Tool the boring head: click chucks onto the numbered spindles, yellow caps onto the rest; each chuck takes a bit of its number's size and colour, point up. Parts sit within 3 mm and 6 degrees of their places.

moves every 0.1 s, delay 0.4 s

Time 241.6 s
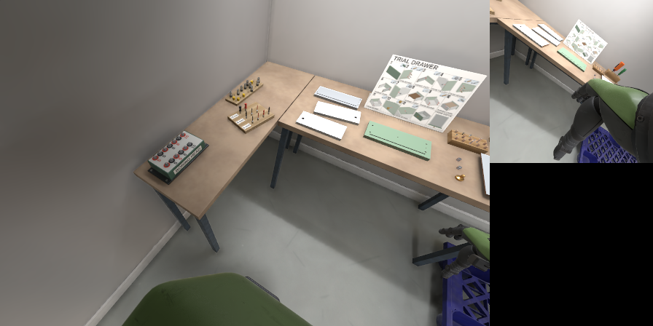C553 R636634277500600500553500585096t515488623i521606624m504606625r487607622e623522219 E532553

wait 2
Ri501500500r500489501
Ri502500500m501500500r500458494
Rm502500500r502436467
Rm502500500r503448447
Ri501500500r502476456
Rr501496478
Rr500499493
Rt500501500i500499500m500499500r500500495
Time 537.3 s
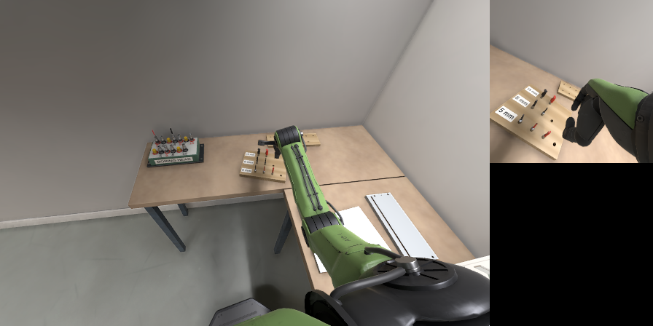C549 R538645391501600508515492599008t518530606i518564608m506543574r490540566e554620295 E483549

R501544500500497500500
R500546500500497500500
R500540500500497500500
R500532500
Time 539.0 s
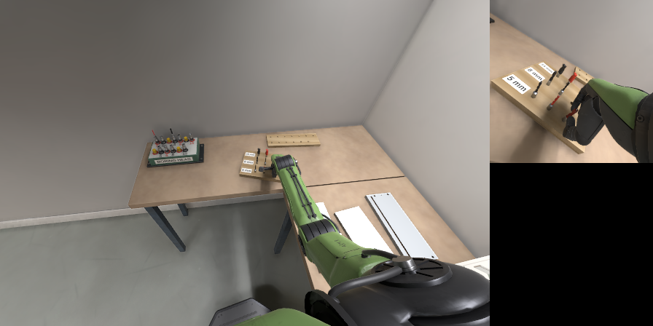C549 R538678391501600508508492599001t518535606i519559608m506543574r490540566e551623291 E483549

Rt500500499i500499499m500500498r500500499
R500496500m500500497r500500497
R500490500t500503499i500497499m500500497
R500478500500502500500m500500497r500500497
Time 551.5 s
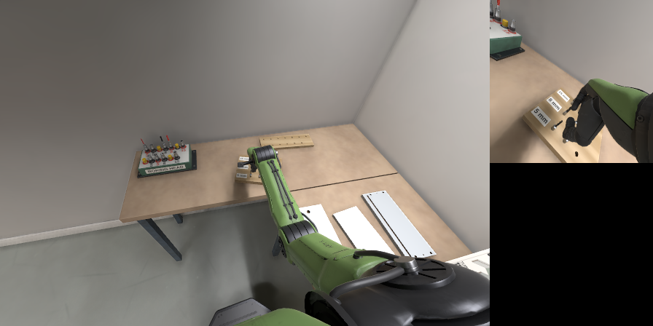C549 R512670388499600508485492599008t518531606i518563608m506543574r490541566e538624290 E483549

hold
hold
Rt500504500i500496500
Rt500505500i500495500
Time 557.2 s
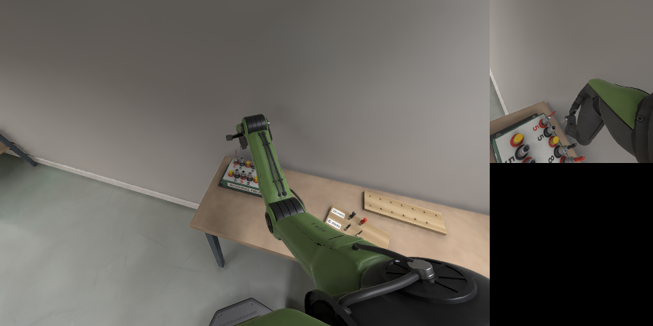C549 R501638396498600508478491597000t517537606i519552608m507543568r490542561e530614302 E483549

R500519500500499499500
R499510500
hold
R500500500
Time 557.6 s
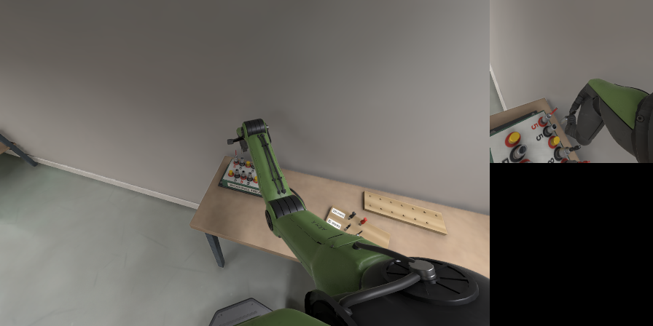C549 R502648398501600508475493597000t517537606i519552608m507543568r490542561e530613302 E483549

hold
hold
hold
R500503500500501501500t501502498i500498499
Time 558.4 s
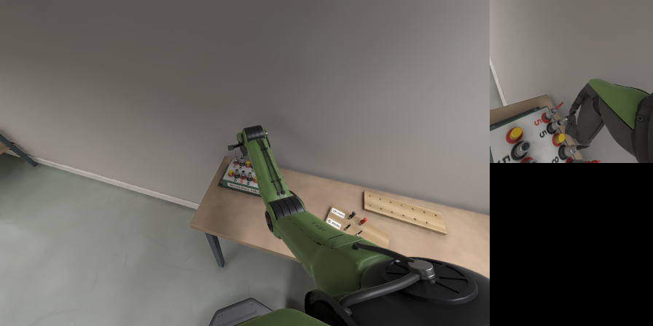C549 R502653399501600508476493597000t517537606i519552608m507543568r490542561e530614302 E483549

R500503500500500500500
hold
hold
R500498499
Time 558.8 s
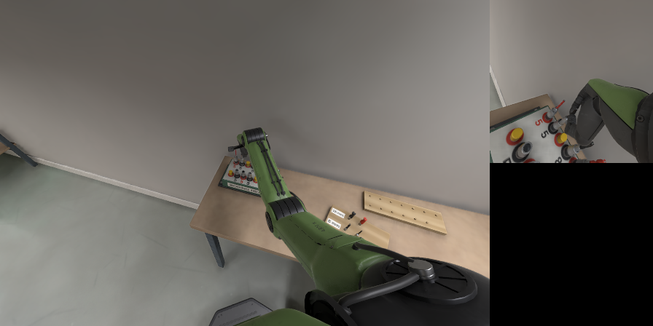C549 R502654399499600508477492597000t518537605i519552607m507543568r490542561e530614303 E483549

R500495499
R500495500m500500499r500500499
Rt500502500
hold
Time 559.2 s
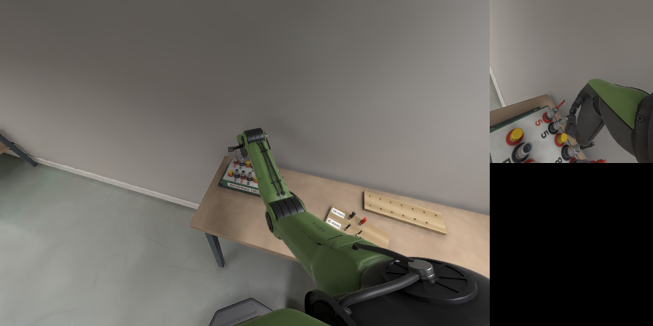C549 R502654399499600508477492597000t518537605i519552607m507543568r490542561e530614302 E483549

hold
R500502500504498500500
R500504500507497499500
R500506500506498500500
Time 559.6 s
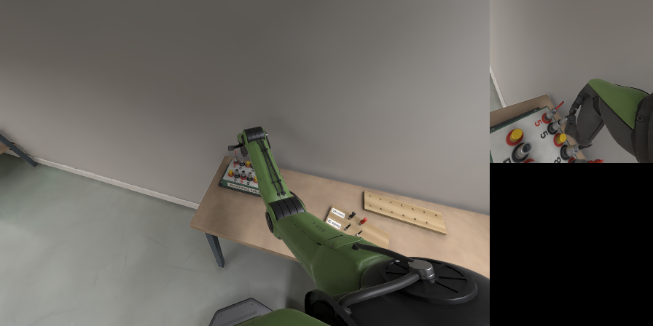C549 R502653399500600508477492597000t517537606i519552608m507544567r490542560e530614302 E483549

R499506500503499500500
hold
hold
R500500500
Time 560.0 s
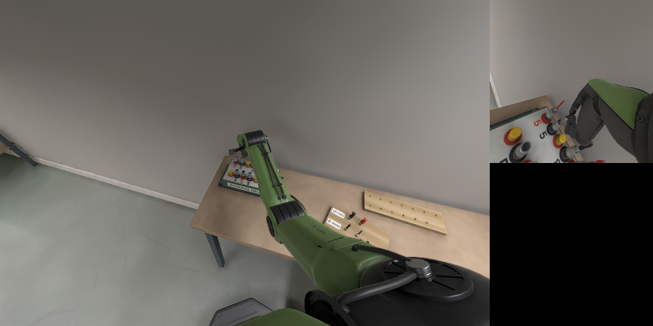C549 R502655399500599515474485596000t517537606i519552608m507544567r490542560e531616300 E483549

hold
hold
R500503500
R500505500
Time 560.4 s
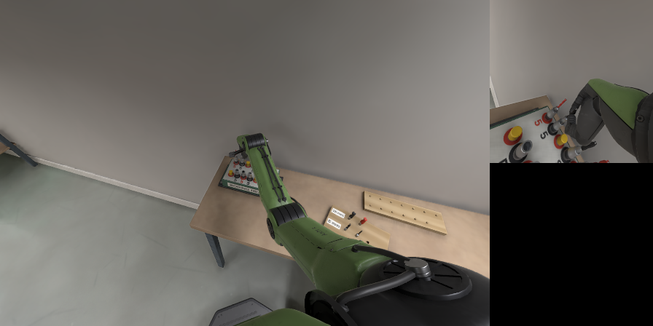C549 R502656399500599515474485595000t517537606i519552608m507544567r490542560e531617299 E483549

R500506500
R500506500
R500504500
hold
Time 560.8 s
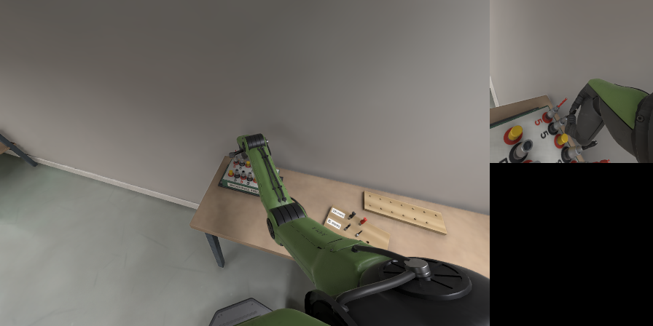C549 R502657399500599515474485595000t517537606i519552608m507544567r490542560e531617299 E483549

hold
Rt500501500i500499500
Rt501500500i500499500
Rt500498500i500502500
Rt500497500i500503500
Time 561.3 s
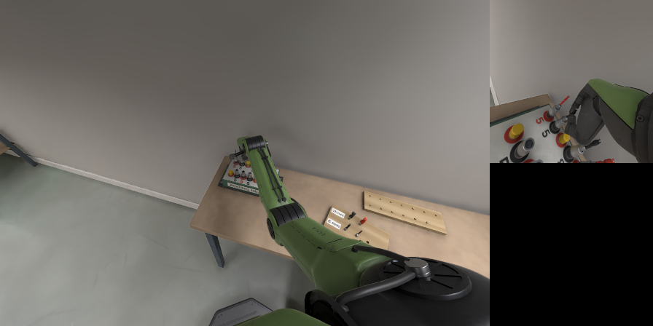C549 R502658399500599515474485595000t517536606i519553608m507544567r490542560e531617299 E483549

Rt500496501i500504500
Rt500493501i499510500m500500502r500500502
R500500500t500493500i498511500m500500504r500499504
Rt500496500m500500505r500499505
Rt500498500m499500504
Ri500501500m499500503r500500502
R500496500r500500501
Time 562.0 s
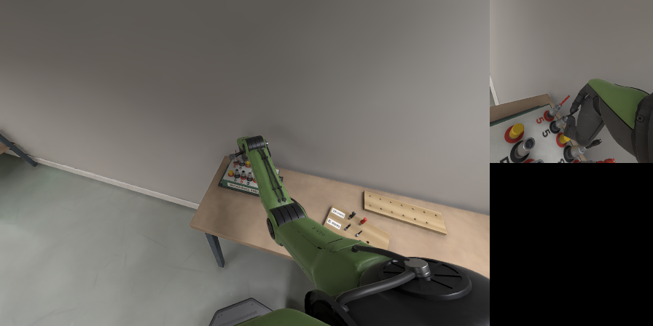C549 R502658399500599515474485595006t517531607i519560608m507543568r490541561e531617299 E483549

R500490500
R500481500
R501472499r500500501
R507471496500502500500
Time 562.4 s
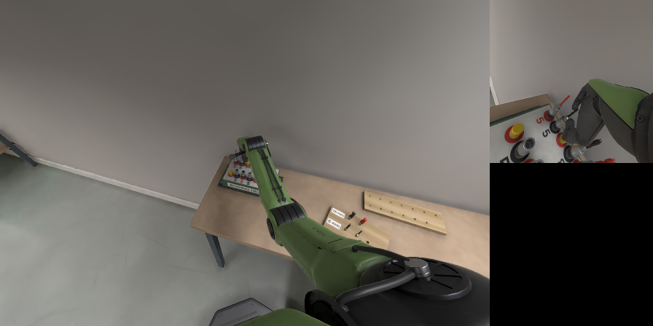C549 R502658399500599515474485595012t517528607i517566608m506543573r490541565e531617299 E483549

R518479490500504500500m500500501
R529490484499507500500
R540496479499510500500
R545499477499512500500
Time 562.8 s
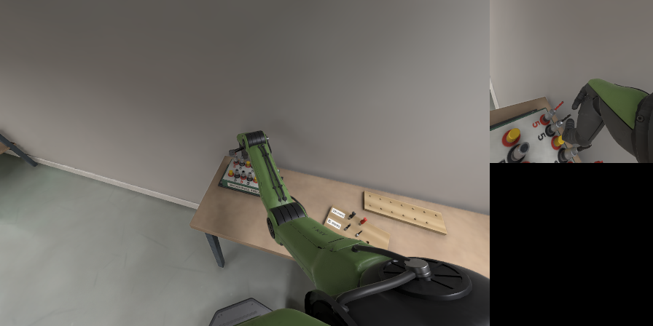C549 R503648398500599516475485596012t517528607i517566608m506543574r490540566e532617299 E483549

R546501476499513500500
R546500476499514501500
R546500475498515501500
R546500475498516501500
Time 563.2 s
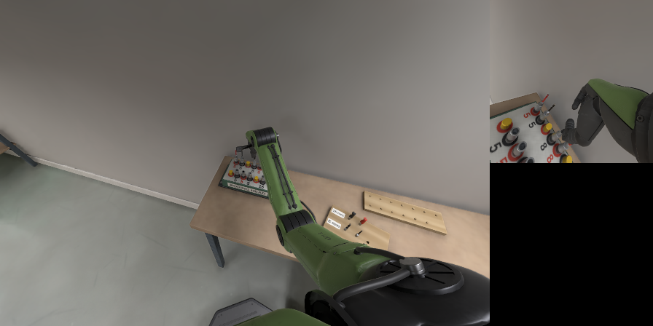C549 R516645391501599515486486598012t517528607i517566608m506543574r490541566e543623293 E483549

R546500476498517501500
R545500477498517501500
R542500478498517500500
R540500479498518501500
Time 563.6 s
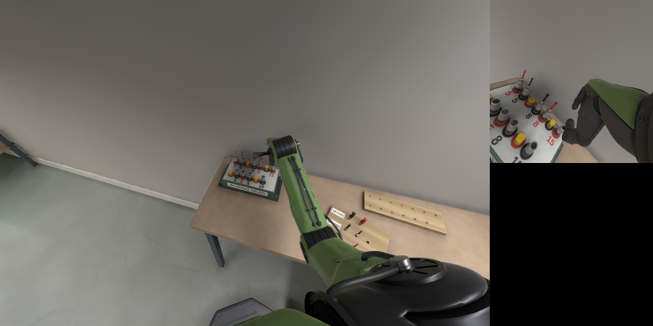C549 R536645381503599512507487599012t517528607i517566608m506543574r490541566e559626284 E483549

R537500480499518501500
R534500481499518501500
R532500483499518501500
R528499485499516500500
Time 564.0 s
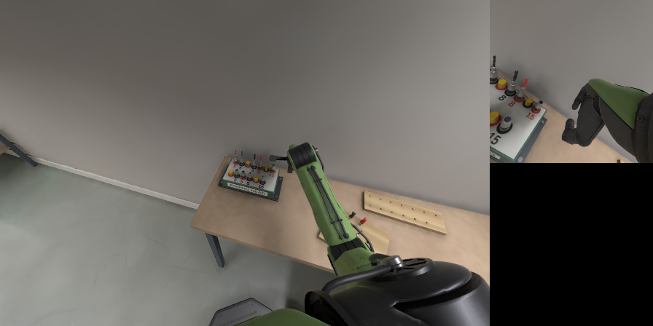C549 R556645370504600509536490593012t517528607i517566608m506543574r490541566e574624278 E483549

R522500488499513500500
R513499493500509500500
R506499497500504500500
hold
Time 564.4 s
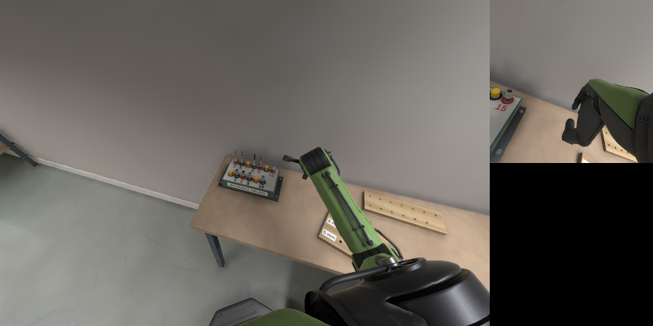C549 R570645362505600507559491581012t517528607i517566608m506543574r490541566e584620274 E483549

hold
hold
B500500496
B500500483
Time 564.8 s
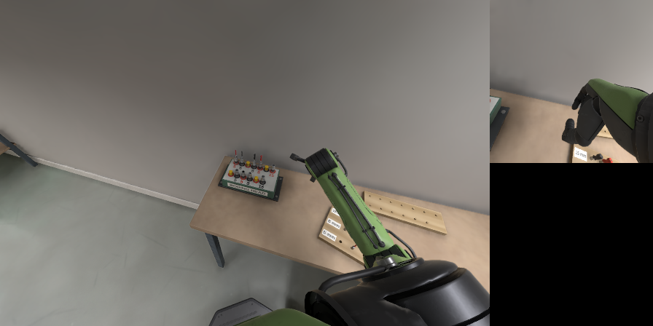C549 R574645360505600506565492575012t517528607i517566608m506543574r490541566e587619273 E483549

B499500466
R501500499 B498500450
R502500498500501500500 B498500439
B499500434
B499500435
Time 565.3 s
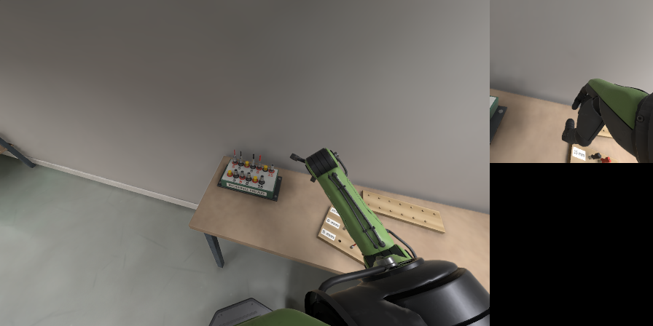C549 R574645360505600506565492576012t517528607i517566608m506543574r490541566e588619272 E483549

B499500441
B499500452
B499500468
R499500501 B499500486
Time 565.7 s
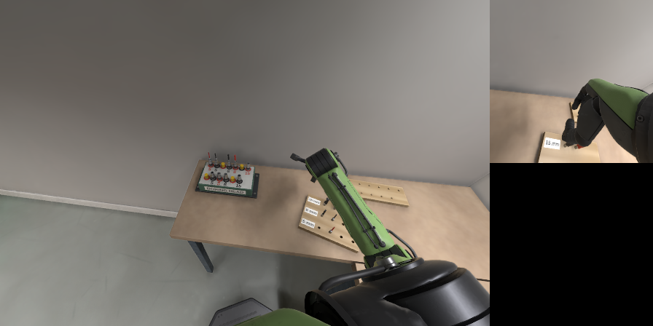C549 R574645360505600506566492575012t517528607i517566608m506543574r490541566e588619272 E483549

R498500501500499500500
hold
hold
hold
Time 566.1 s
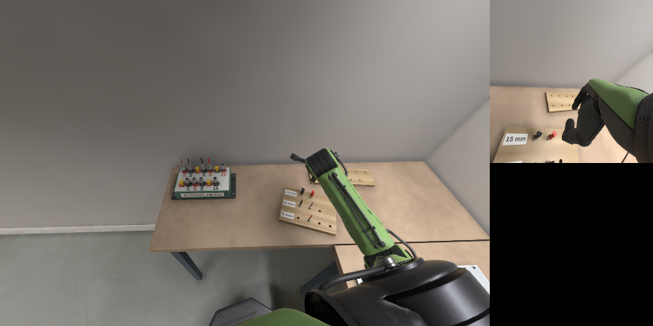C549 R574645360505600506566492575012t517528607i517566608m506543574r490541566e586619274 E483549

hold
R501506499
R503515498500498500500
R505528497500495500500
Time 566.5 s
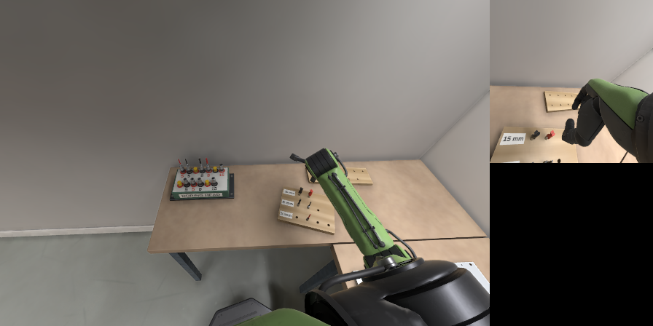C549 R574645360505600506565492576012t517528607i517566608m506543574r490541566e587619273 E483549

R506538497500493500500
R504544498500490500500
R501545499500488500500
R500540500500489500500
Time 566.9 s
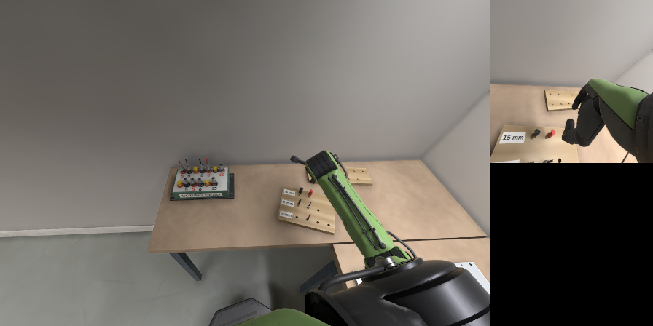C549 R575650360505600506563492577012t517528607i517566608m506543574r490541566e588620270 E483549

R500532500501491500500
R500523500501494500500
R500515500500496500500
R500508500500498500500
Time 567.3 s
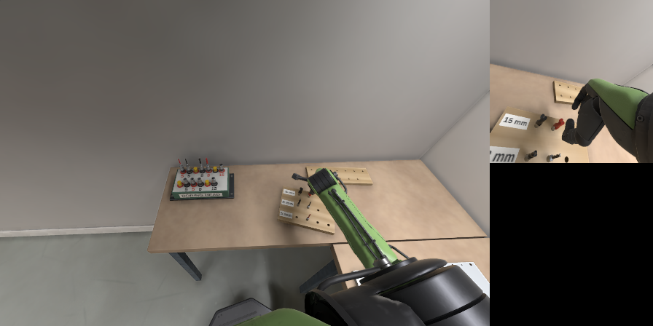C549 R576668359504600506551492586012t517528607i517566608m506543574r490541566e586623264 E483549

hold
hold
hold
Rt500505500i500495500
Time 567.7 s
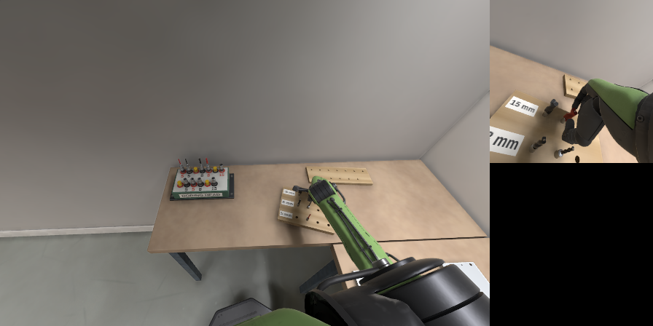C549 R576678359504600507543492590012t517528607i517566608m506543574r490541566e585624262 E483549

hold
Ri500495500
Ri501495500
Rt500501500i501495500
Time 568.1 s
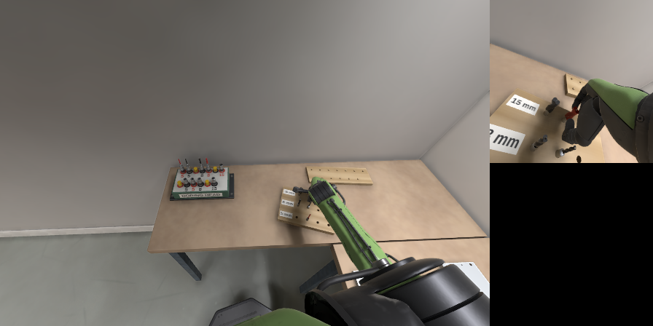C549 R576678359503600507543492590011t517529607i517565608m506543574r490541566e585624262 E483549

Rt500501500i501494500
Rt500499499i500499499
Rt500501498i500498498m500500499r500500499
Rt501502498m500500497r500500497
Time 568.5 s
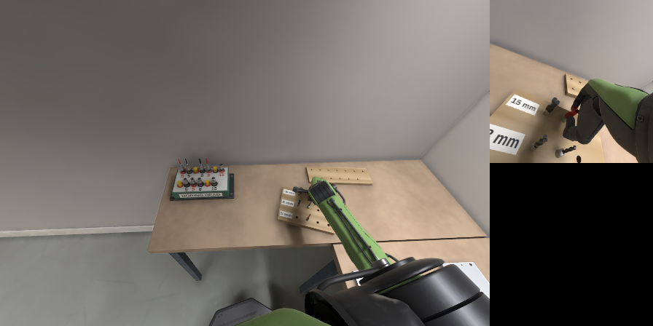C549 R576678359503600507543492590003t517533607i518559608m506543574r490541566e585624262 E483549

Rt501503499i500497499
R499496500500501500500m500500497r500500497
R499490500500502500500m500500497r500500497
R500479500500505500500t500503499i501497499m500500497
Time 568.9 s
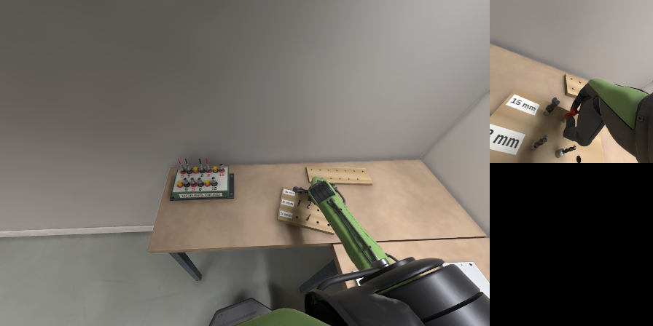C549 R576678359503600507543492590003t517532606i518558608m506543574r490541566e585624262 E483549

R500468499500508500500i501496499m500500497r500501497
R499458500500511500500
R498451500500513500500i500496498m500501498r500501498
R493450502500511500500t500504498m500501498
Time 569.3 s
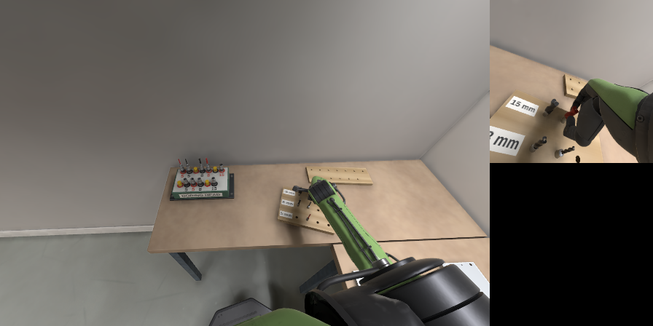C549 R576673359504600507547492588002t518533606i518558608m506543569r490541561e586623263 E483549

R486452504500506500500i501495497m500501498r500501498
R476458506499498500500t500505498m500501497r500501498
R467467508499490500500r500501498
R463478510500484500500
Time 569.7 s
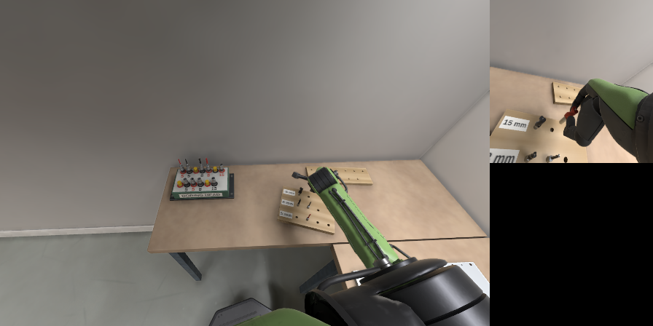C549 R575656359505600507560491580002t518533606i518557608m506544567r490542559e588620269 E483549

R462488510500482500500m500500499r500500499
R461495510500482500500
R460498510500482500500
R458500511500482500500
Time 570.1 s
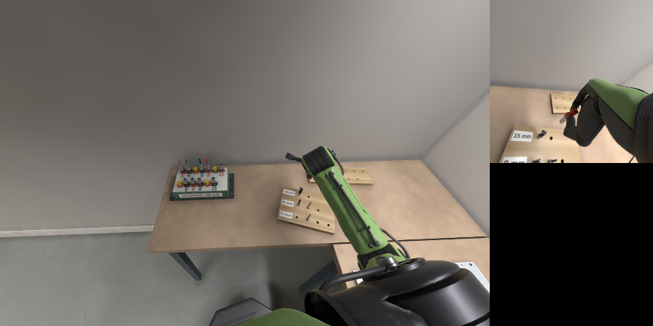C549 R562639362504600507551492585002t517534607i519557608m506545564r490543557e580622277 E483549

R456500512500482500500
R454500512500482500500
R452500512500482500500
R450500512500482501500
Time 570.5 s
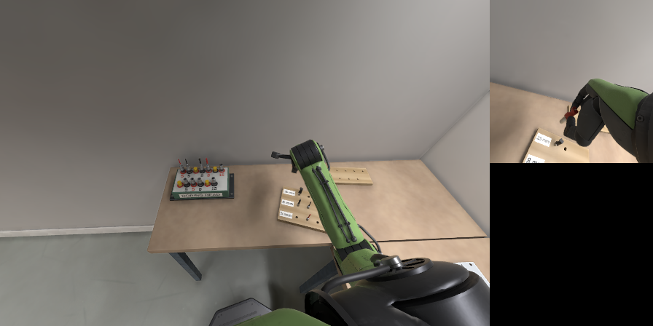C549 R548638366503600508530492595002t517534607i519557608m506545563r490543556e566626280 E483549

R449500512501483501500
R449500512501483501500
R449500513500484500500
R449500513500485500500
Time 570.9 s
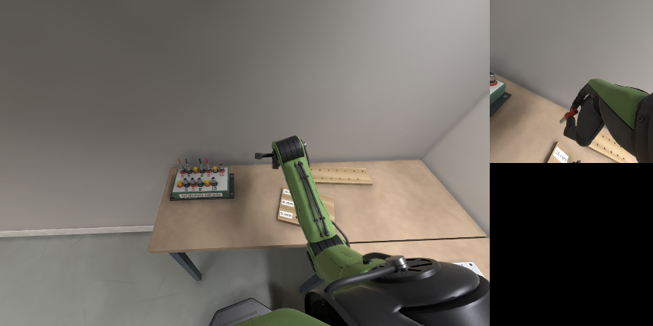C549 R528638372501600508503492600002t517534607i519557608m506545563r490543556e550627284 E483549

R449500512500485500500
R450499512500486500500
R451499512500488501500
R458499510500490501500
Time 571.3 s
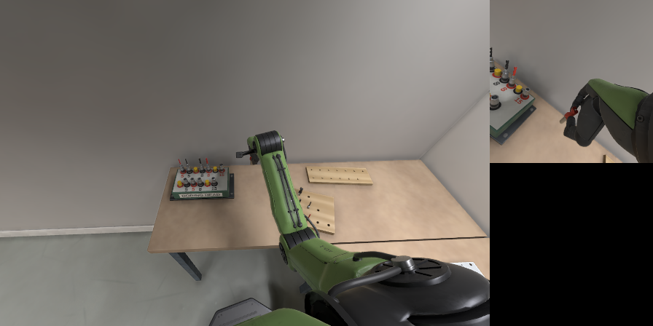C549 R504638378498600508476492597002t517534607i519557608m506545563r490543556e533624289 E483549

R470500506501493500500
R483500503501496500500
R493499501
hold
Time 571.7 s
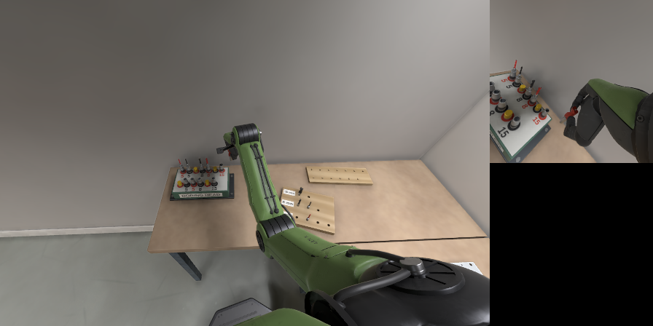C549 R485638383497600507460493591002t517534607i519557608m506545563r490543556e520617295 E483549

hold
hold
R500500499500500500500
R499501501
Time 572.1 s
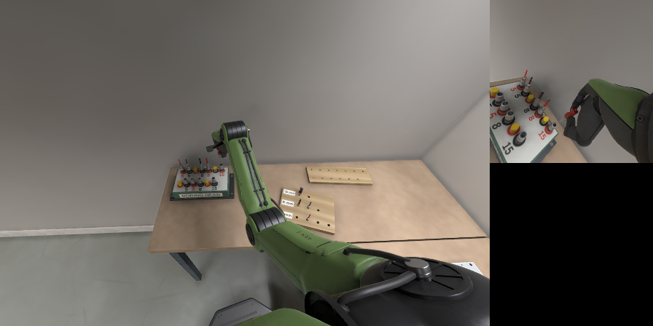C549 R479638384497600507455492589002t517534607i519557608m506545563r490543556e518616296 E483549

R499504507500501500500
R498509513499502500500
R498521512499502500500
R498530509
R500530504500501500500
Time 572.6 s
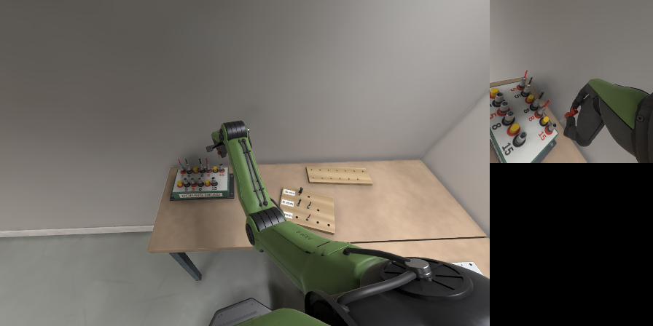C549 R479639386496600507456492589002t517534607i519557608m506545563r490543556e518615296 E483549

R500521501
R500511499
hold
hold
